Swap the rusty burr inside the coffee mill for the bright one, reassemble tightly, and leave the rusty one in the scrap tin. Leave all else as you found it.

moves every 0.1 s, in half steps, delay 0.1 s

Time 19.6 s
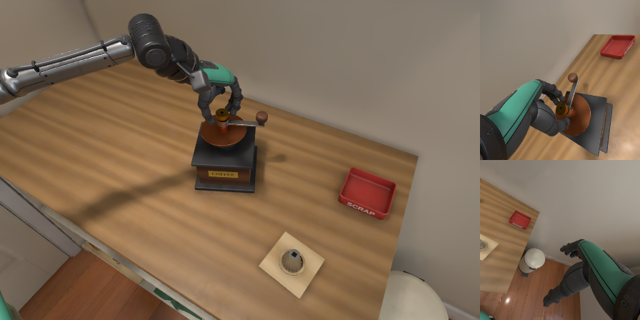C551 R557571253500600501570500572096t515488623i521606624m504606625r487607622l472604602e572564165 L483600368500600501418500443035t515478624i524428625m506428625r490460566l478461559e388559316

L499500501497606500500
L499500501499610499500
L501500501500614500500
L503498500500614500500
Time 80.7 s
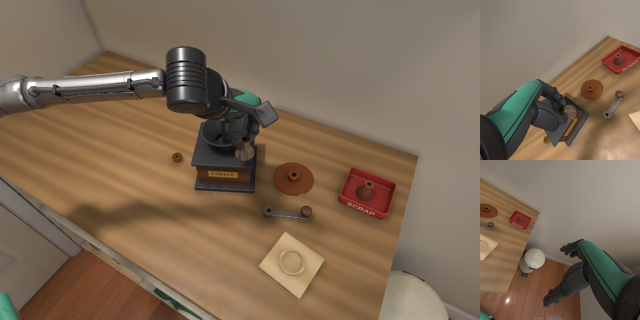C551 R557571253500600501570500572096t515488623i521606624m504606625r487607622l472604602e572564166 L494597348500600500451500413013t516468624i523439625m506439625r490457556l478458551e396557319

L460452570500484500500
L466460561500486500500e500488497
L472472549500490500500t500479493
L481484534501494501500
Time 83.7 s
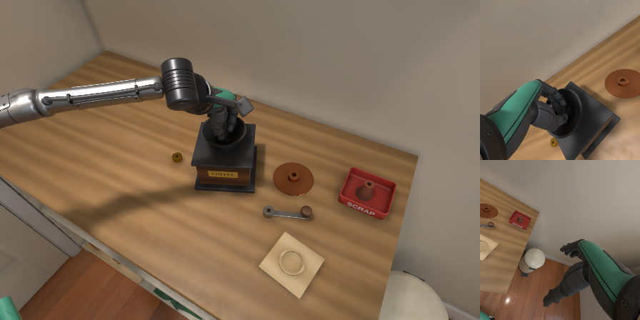C551 R557571253500600501570500572096t515488623i521606624m504606625r487607622l472604602e572564166 L484614368499600501460501408013t514468624i523440625m506440625r490457556l478458551e393562319

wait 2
Lt500489497i500504499m500507497
L500502500500498500500t500501500i500501500m500501500
Li500499500m500499500
Lt500501500i499498500m500498500
L499500499t500501500i500497500m500498500
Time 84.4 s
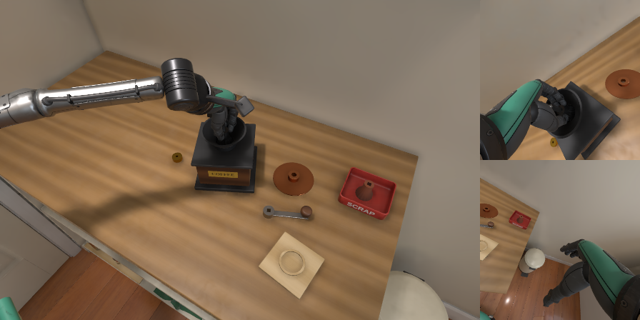C551 R557571253500600501570500572096t515488623i521606624m504606625r487607622l472604602e572564166 L484614368499600501461501408016t514470625i523439625m506439626r490457556l478458551e393562319

L499494499t500502500i500497500m500497500
L500478500t500508500i500491500m500491500r500502504l500501503
L500462500t501512499i500486500m500487499
L500444500i500489500r500502507l501502506
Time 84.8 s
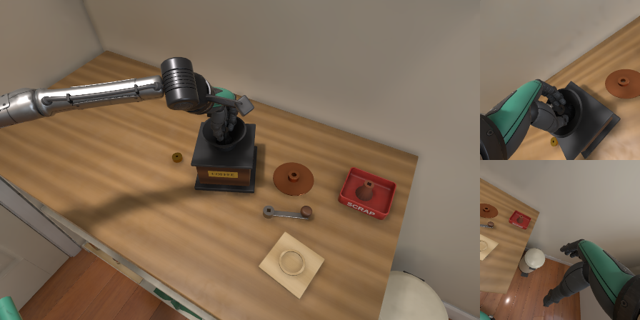C551 R557571253500600501570500572096t515488623i521606624m504606625r487607622l472604602e572564166 L484612368499600501461501408023t514473625i523435625m506434626r490457556l478458551e393562319

L500434500t501506500m500494500r500500504l500501504
L500434500r500500504l500500503
L503442497r500500502l500500502
L513464496500502500500r500500502e513482501
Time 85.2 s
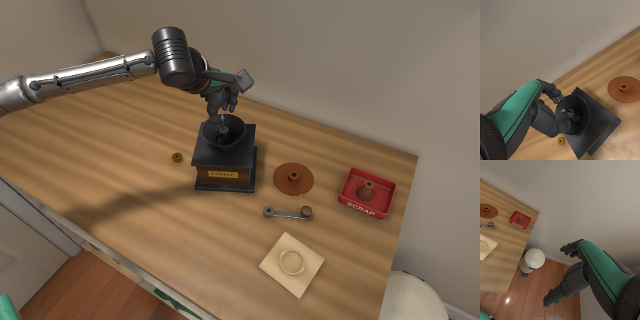C551 R557571253500600501570500572096t515488623i521606624m504606625r487607622l472604602e572564166 L484600368499600501461501408044t515483624i523424625m506423625r490459563l478460557e393560319

L527486495500504500500r500500502e521480504
L548516491500506500500l501500501
L565542485500508500500r500501501
L576562482500510500500
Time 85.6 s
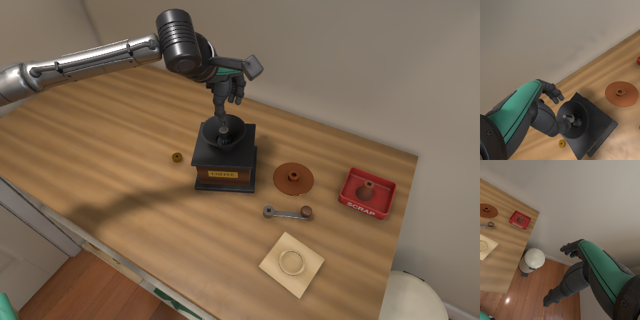C551 R557571253500600501570500572096t515488623i521606624m504606625r487607622l472604602e572564166 L489597367499600501459501409045t515483625i523424625m506423625r490459565l478460558e397556319

L579572482499512499500l500501501
L578578483499514499500
L576580485500514497500
L575580483500514497500e564518509
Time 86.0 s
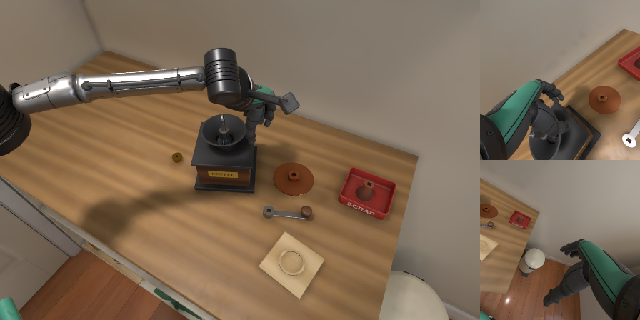C551 R557571253500600501570500572096t515488623i521606624m504606625r487607622l472604602e572564166 L505611363499600500451500413045t515483625i523424625m506423625r490460566l479461560e409558323

L572580483501514499500e567518506
L563576486501512499500e561522503
L554570488501510499500e554528502
L541554492e542522499
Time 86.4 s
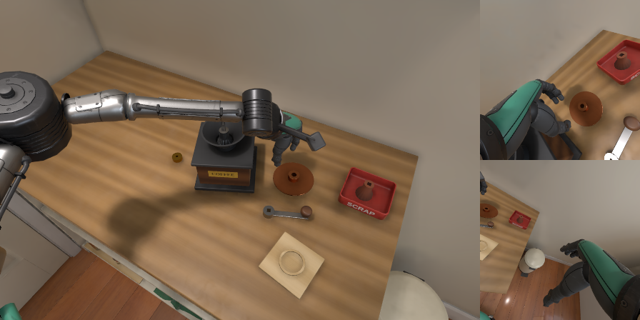C551 R557571253500600501570500572096t515488623i521606624m504606625r487607622l472604602e572564166 L520627359499600500443500418045t515483625i523424625m506423625r490460566l479461560e423562324

L525544494499504499500e530514498
L513530498e516510498
L504522499
L500510500
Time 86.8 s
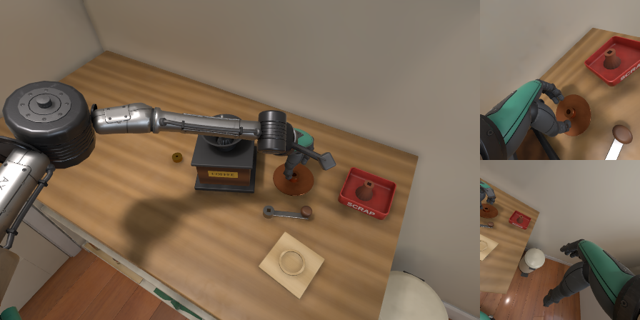C551 R557571253500600501570500572096t515488623i521606624m504606625r487607622l472604602e572564166 L526637358500600499441499420045t515483625i523424625m506423625r490460566l479461560e430566324

hold
hold
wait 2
L500508500t500494500i500504500m500505500
L500516500
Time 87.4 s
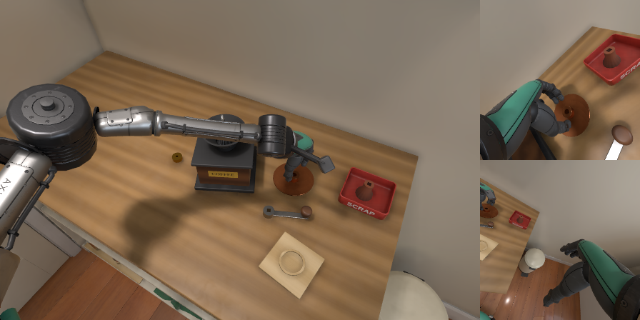C551 R557571253500600501570500572096t515488623i521606624m504606625r487607622l472604602e572564165 L526639358500600500441500420045t515483625i523424625m506423625r490460566l479461560e430566324

L499524499i501504500m500505500
L499526501t500495500i501504500m500505500
L499522501t500495500i500504500m500505500
L500516500t500495500i500504500m500505500
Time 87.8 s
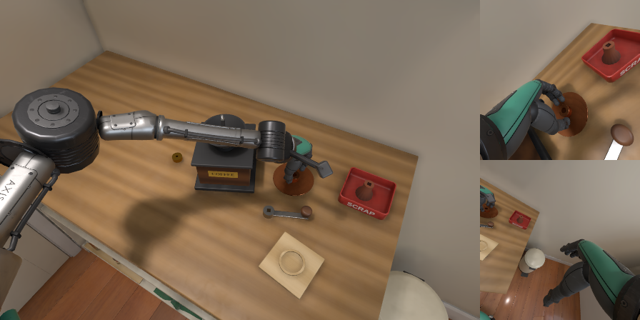C551 R557571253500600501570500572096t515488623i521606624m504606625r487607622l472604602e572564165 L526643358500600500441500420033t515477625i524429625m506429625r490460566l479461560e430568324

Lt500495500i500504500m500505500
Lt500495500i500504500m500505500
Lt500495500i500504500m500505500
Lt500500499i500504500m500500499
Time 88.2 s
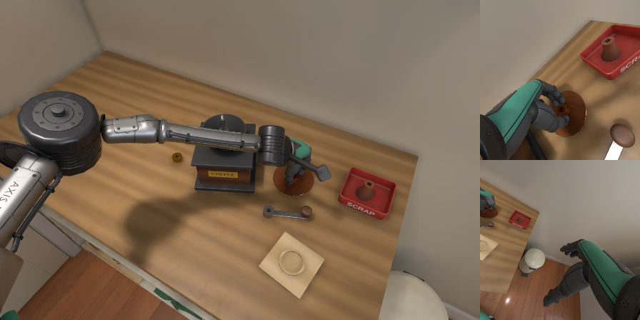C551 R557571253500600501570500572096t515488623i521606624m504606625r487607622l472604602e572564165 L526645358500600499441500420023t515472625i524434625m506435626r490460566l479461560e431569324

Lt500494499i500501500m500503499
Lt501486496i499504499m500506498r500500498l500499498
Lt502478493i498507497m500510496r500500497l501500497
Lt501483495i499507498m500508497l501499497
